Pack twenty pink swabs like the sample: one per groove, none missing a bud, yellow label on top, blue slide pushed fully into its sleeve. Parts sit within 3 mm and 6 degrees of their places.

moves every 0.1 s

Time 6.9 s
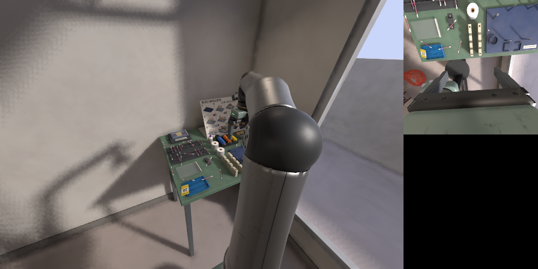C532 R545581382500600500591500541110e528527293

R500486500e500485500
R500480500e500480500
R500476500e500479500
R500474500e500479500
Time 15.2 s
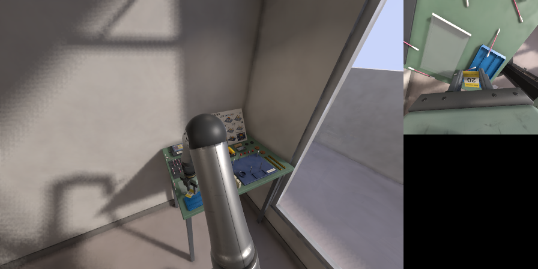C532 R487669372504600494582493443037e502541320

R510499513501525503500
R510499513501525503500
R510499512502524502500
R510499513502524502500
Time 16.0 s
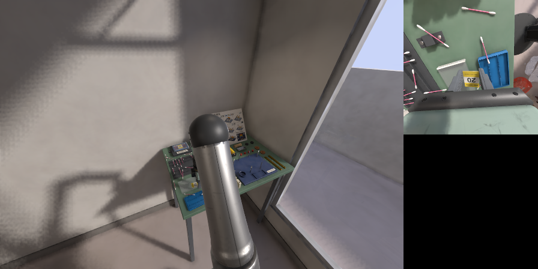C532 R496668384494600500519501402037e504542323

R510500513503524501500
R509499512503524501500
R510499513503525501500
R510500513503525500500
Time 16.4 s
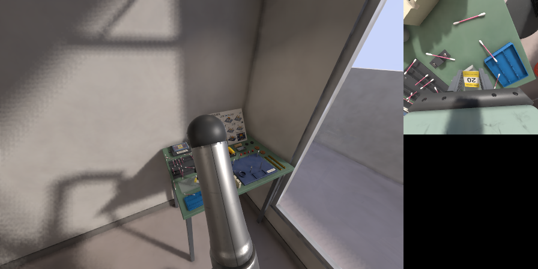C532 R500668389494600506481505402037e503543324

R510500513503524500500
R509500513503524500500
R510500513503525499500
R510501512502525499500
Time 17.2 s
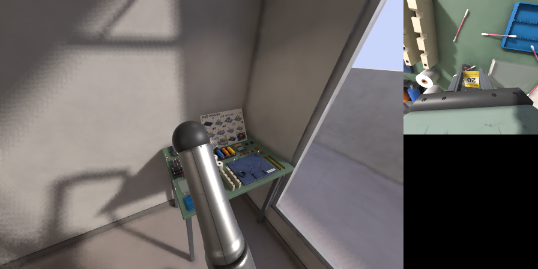C532 R509668401505599515419513443037e492549327

R508502512501517499500e492510507
R506501507501510499500
hold
hold
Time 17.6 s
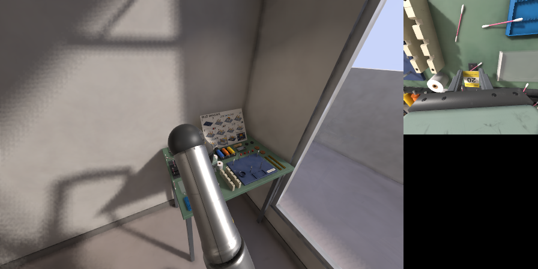C532 R511669404509598515411515457037e489552329

hold
R497508503
R495515506501500499500
R496515505
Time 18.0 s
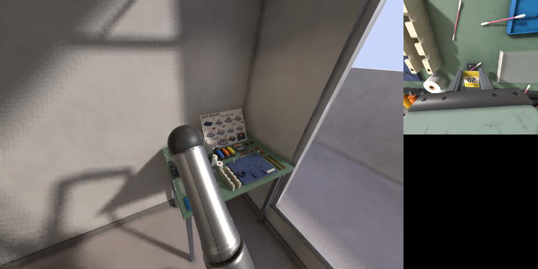C532 R510672405510598516411516457037e488554330

R498511502500500499506
R500507500500500500500
R500503500
hold
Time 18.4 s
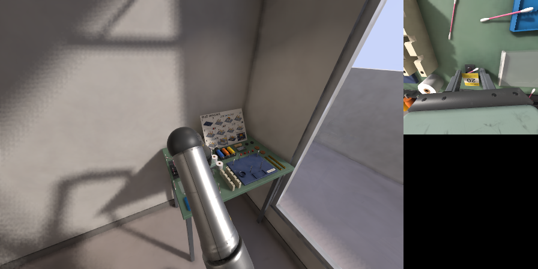C532 R510675406510598516411516457043e487556332

hold
hold
hold
hold
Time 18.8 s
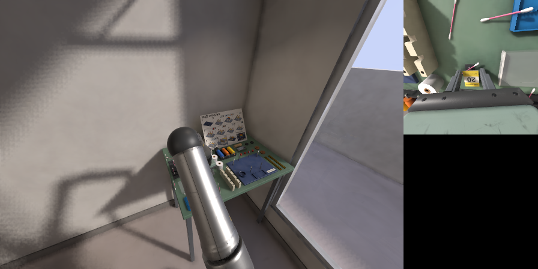C532 R510675406510598516411516457043e487556332

R500491497
R499483494500498500500
R499484490500488501500
R499490487500477502475
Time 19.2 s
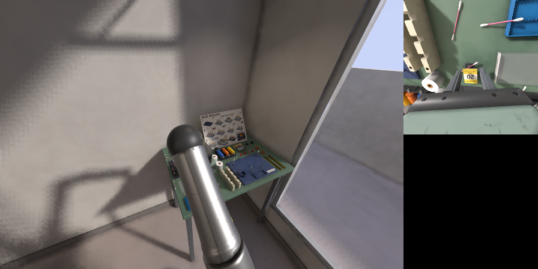C532 R509670403508598517414516451043e490551328

R500493485499473503500
R500495485498472503500
R500497485498472503500
R500498484499472503500
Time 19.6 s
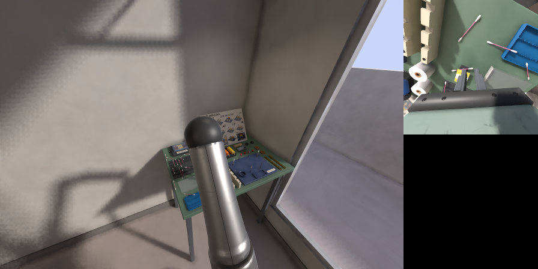C532 R509668397497599516442511419018e503544325

R499498484498472503500
R500498484497472502500
R500499484497472502500
R500499484498472502500
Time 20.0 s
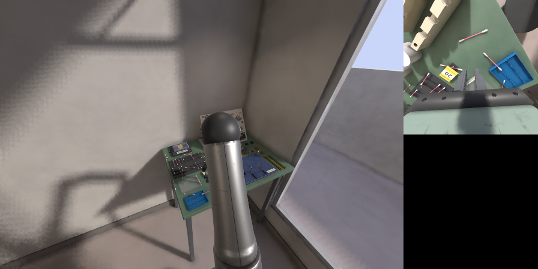C532 R509667389488599510481507402018e512541324

R500500484497472502500
R499501483497471501500
R499501484497472501500
R500501484497473500500
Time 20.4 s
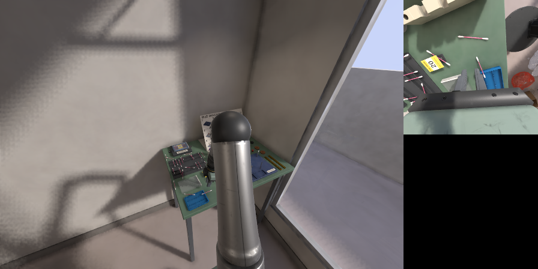C532 R509667382484599499524503403018e518540324

R500502485497476500500
R499502485498480500500
R500502491499488500500
hold
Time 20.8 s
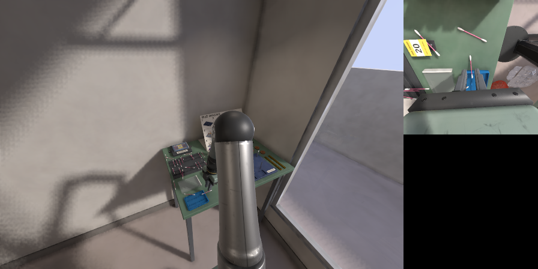C532 R509668377485599492551501414018e519540324

R500500500
hold
hold
hold
R499510500500501500497
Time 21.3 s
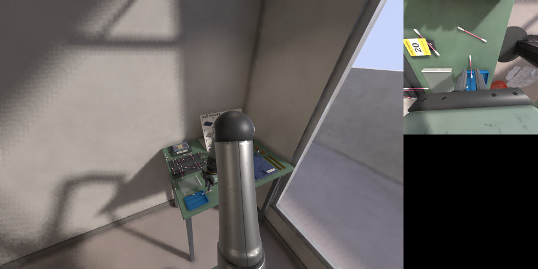C532 R509668377485599492551501414018e519540324

R499520500
R499521499
R499515499
R499508499
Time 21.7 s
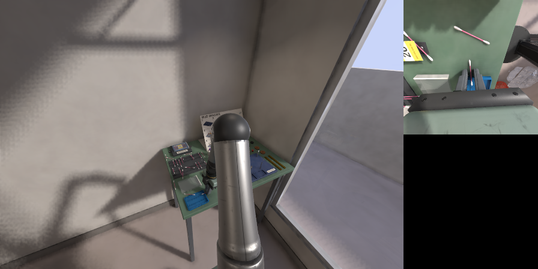C532 R508676376485599492550500414015e519544329

hold
hold
R500500500500500499485
hold
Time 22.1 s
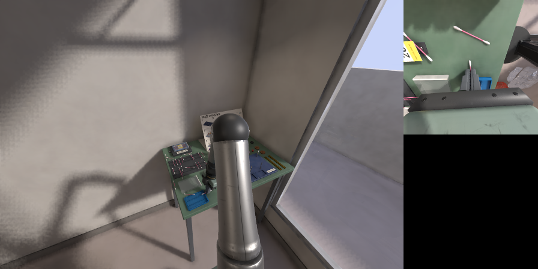C532 R508676376486599492550500414001e518544329

hold
hold
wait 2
R499491500500497500500
R497483500500493500500
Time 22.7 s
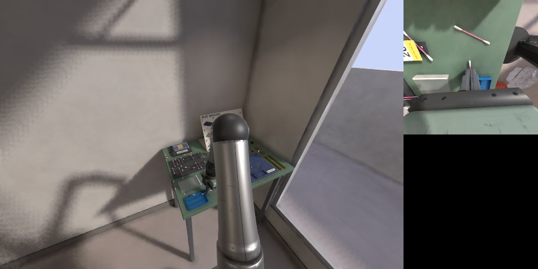C532 R508675376486599491552500414001e518544328

R492483497501485499500e500492489
R487488495502476498500
R483492493502472498500
R481495492502472498500
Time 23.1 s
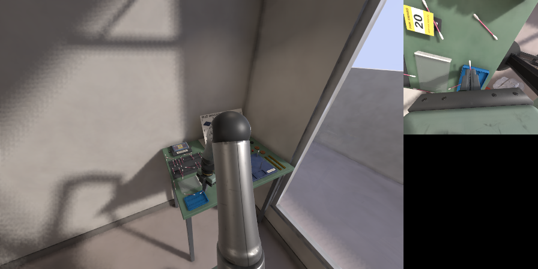C532 R503669374491599490576500435001e517540324

R481498492502472498500
R481499492503472498500
R481499492503472499500
R481499492503472500500
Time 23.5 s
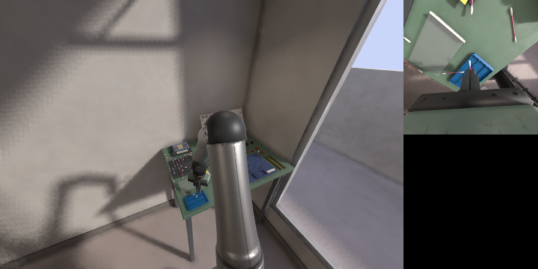C532 R495668371498600492596500473001e513539321

R481500493503472500500
R481501493503472500500
R481501492503472500500
R481501492503473500500
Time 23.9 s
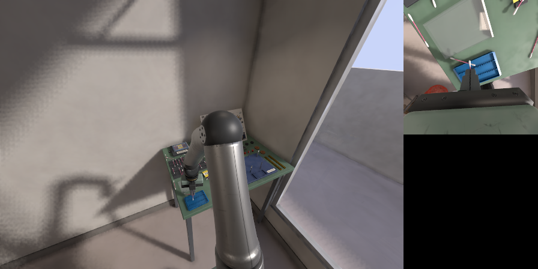C532 R486669367500600497599500516001e511538319

R481502493503476501500
R484502494502481501500
R491501496501489500500
R497501498
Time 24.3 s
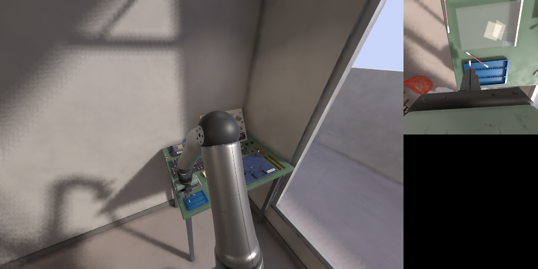C532 R480669365500600500590500543001e509538319

hold
R500500500
R500500499
R501504493
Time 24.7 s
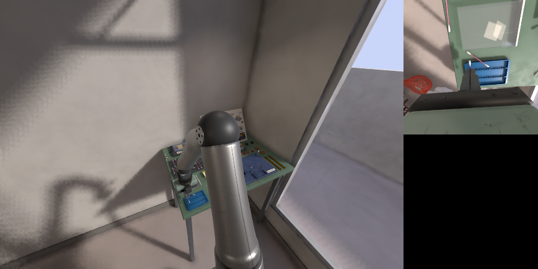C532 R480670364500600500590500543001e509538319

R503508487
R503511489
R501512494
R500509498
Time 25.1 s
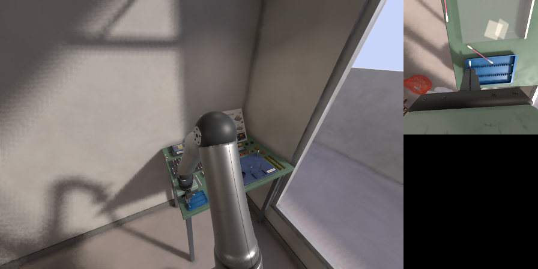C532 R480674360500600500590500543001e508539319

R500504499500500500510
R500501500500500500508
R500501500
hold
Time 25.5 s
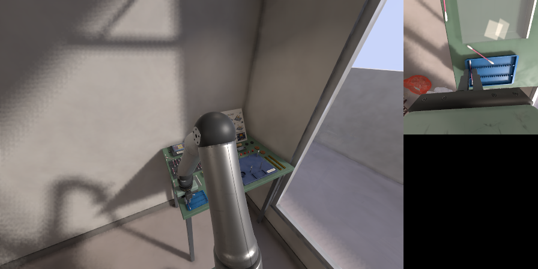C532 R480675360500600500590500543007e507540320

hold
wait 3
R500492501499498501500
R500485502498495501511
R501486505495488502500
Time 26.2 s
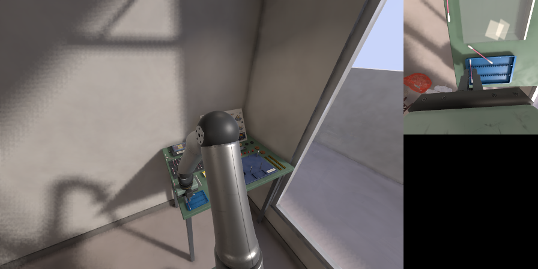C532 R480672360499600499589501546015e509538319

R500491508491480503500
R501494511488477503500
R500496511488476502500
R500497512488476501500
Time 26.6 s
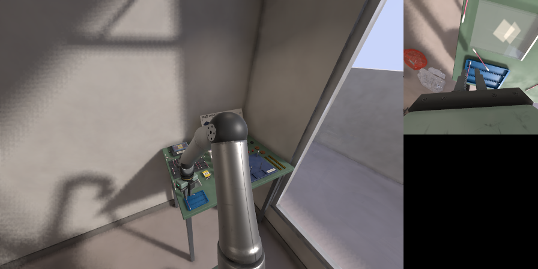C532 R480668365499598482569514571018e516543327

R500498512487476500500
R500499512487476499500e502523527
R500499512488477497500e498524525
R501499513490480497500
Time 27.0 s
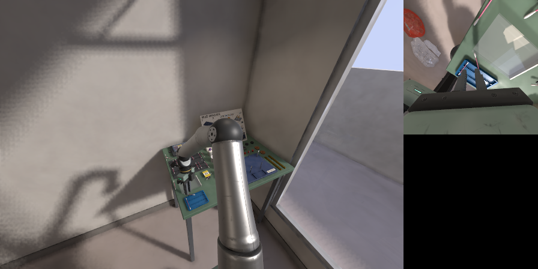C532 R481668370510593465540528587018e517553338

R500500512493483497500
R500500507496490498500
hold
hold
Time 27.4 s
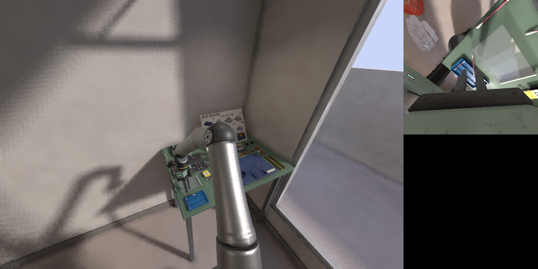C532 R481668373519590460526534590018e515558342

R500500501500500500491
hold
R500500500
hold
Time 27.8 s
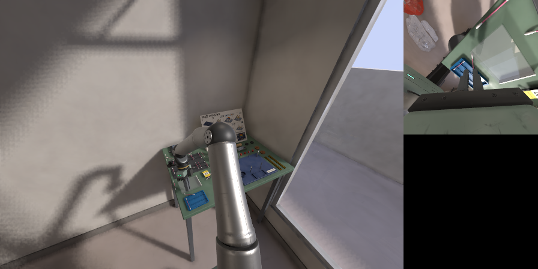C532 R481668373519590460526534590009e515558342

R500502500
R500510500
R501519499
R502520497
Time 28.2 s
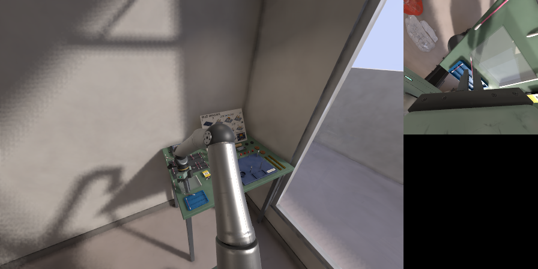C532 R481672373519590460526534590009e514560344

R502515496
R502507497
hold
R500500500
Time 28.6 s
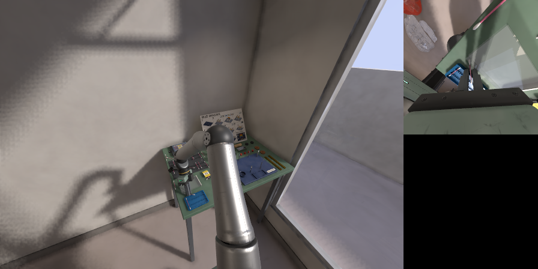C532 R482676372519590460526534590009e514561345

R500500500500500499491
hold
hold
hold
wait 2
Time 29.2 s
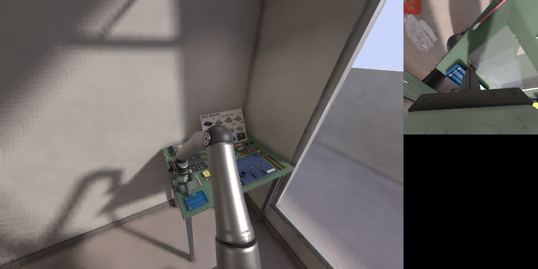C532 R482676372519590460527534590001e514561345

R499491502
R498482503501502501500
R498480502505511501500
R499484500510521501500
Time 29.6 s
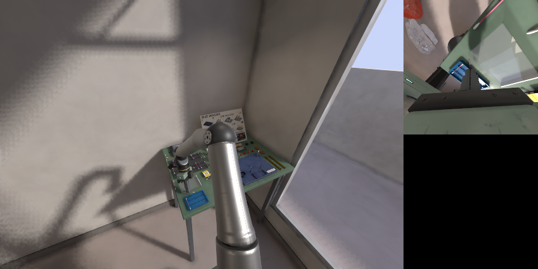C532 R481670373516591462533531589001e515557342

R499487497512525501500
R499489493512526500500
R500493490512527499500
R500496489511527498500
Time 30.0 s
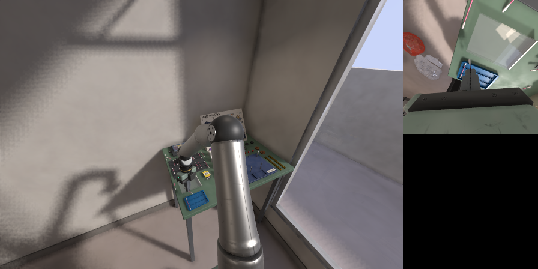C532 R481665370504597476566516574001e516546331

R500500489511526496500
R500505489510525495500
R500510489507519496500
R500512491504511497500
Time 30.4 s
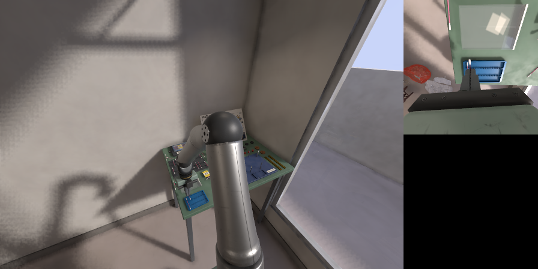C532 R481667365503599489588502547001e512540323

R499508495502505498500
R499503499
hold
hold
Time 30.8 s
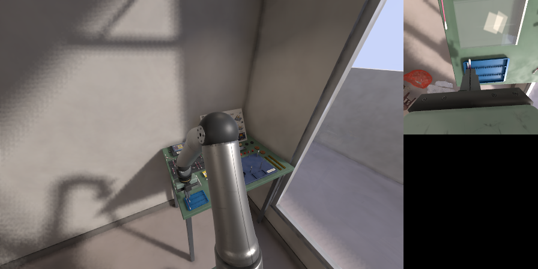C532 R480669364504599491590500543001e510540322

R503503492500501500500
R505507486500502500500
R504510488500502500500
R502512494
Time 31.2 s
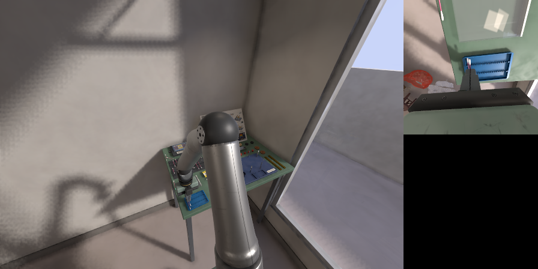C532 R482672360504600491591500541001e509540322

R501509498
R500504500500500500510
R500501500500501500508
hold
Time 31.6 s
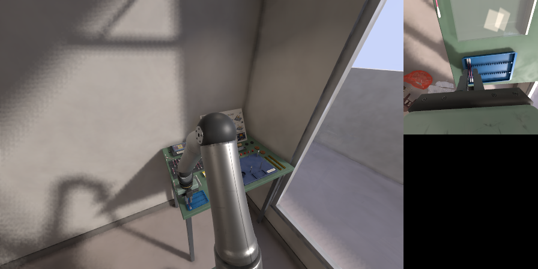C532 R482675360504599491591500540007e509541323

hold
hold
hold
R498491503
R494483507501500501511
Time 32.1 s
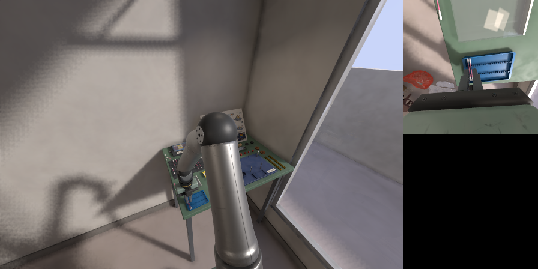C532 R481672361504600491592500540007e509541322

R485483518502501501500
R476488530503502501500
R469494537503502501500
R467498539503502502500
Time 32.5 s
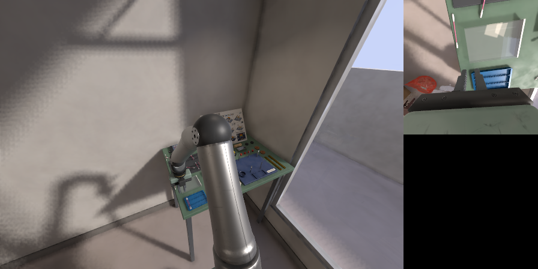C532 R470667374502600495593500538018e506543324

R468501539504502502500
R470502536504503501500
R476503528503502501500
R483503520502501501500e494513512
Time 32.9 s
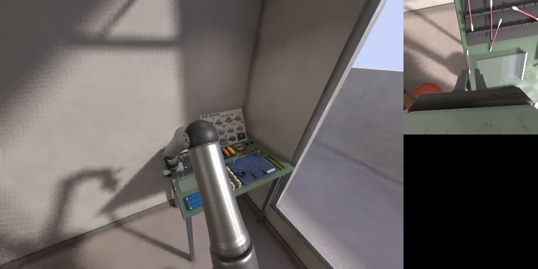C532 R459668388500600499594500535018e500550332

R491502511
hold
hold
hold
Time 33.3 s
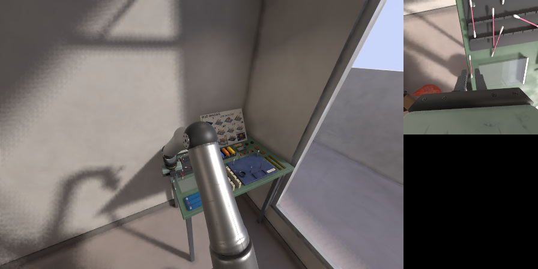C532 R457669389500600500594500535018e499552334

R500511500500500500497
R500522500
R500523500
R500517499
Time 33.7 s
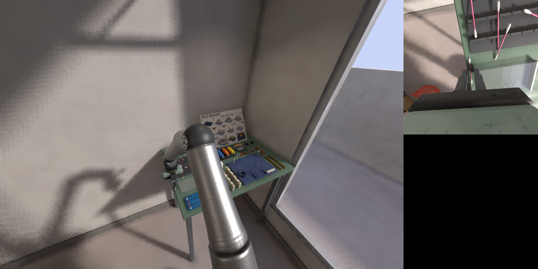C532 R457677389500600500594500535015e497556336

R500509500
hold
hold
R500502500500500500485
hold
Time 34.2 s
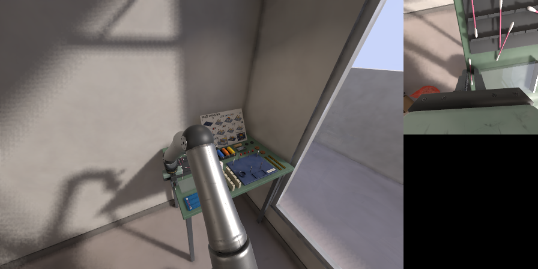C532 R457678389500600500594500535002e497557337

hold
hold
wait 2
R501492500
R504483497500499500500
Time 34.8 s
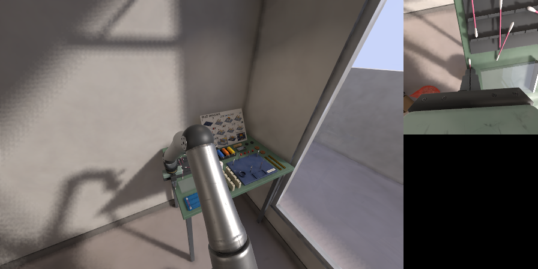C532 R457677389500600500594500535001e497556336

R513478487500498500500
R523480477500497500500
R530487470500497500500
R534495466500497500500
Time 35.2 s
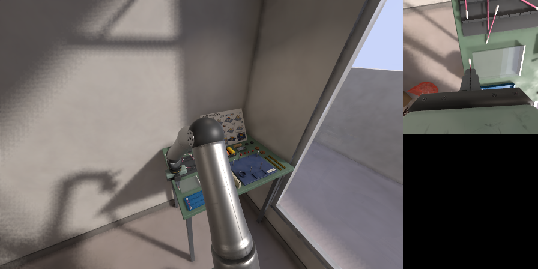C532 R466669381500600500592500538001e504546328

R534499466500496500500
R531501469499496500500
R525503475
R518503482500499500500
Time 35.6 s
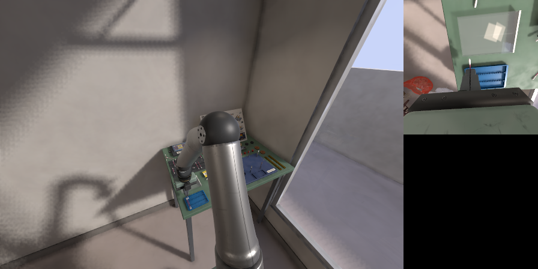C532 R479669367500600500590500543001e510539320

R509502490
hold
hold
hold
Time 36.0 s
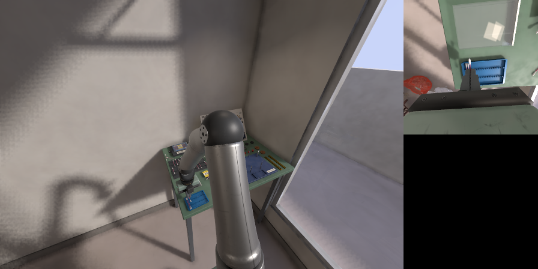C532 R482669365499600500590500543001e511538319

R503505493499501500500
R505511486499502500500
R504513488500502499500
R502513494
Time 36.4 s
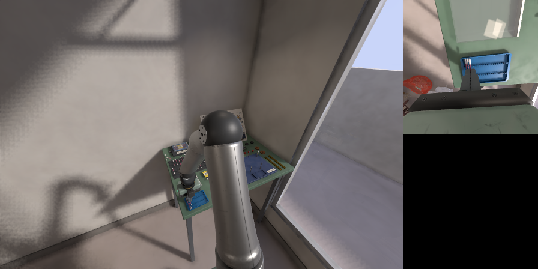C532 R483673361500600500591500541001e510539320

R500510498
R500505499500500500510
R500501500500500500508
hold
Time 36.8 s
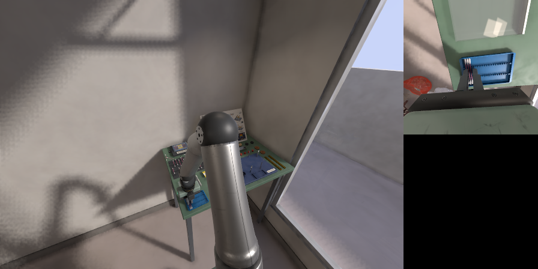C532 R483676360500600500591500541007e509540321

hold
hold
hold
R502491501500501500500
R507482504500502500511
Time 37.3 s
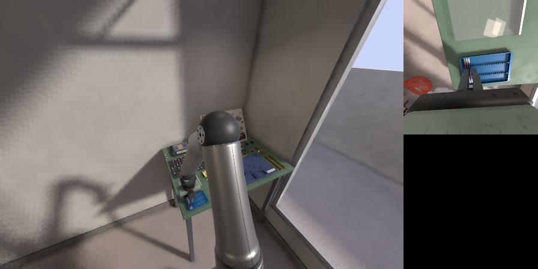C532 R484673360500600500592500540007e510539320

R520482511500506500500
R533487518500509501500
R541492523500511500500
R545496524500512500500
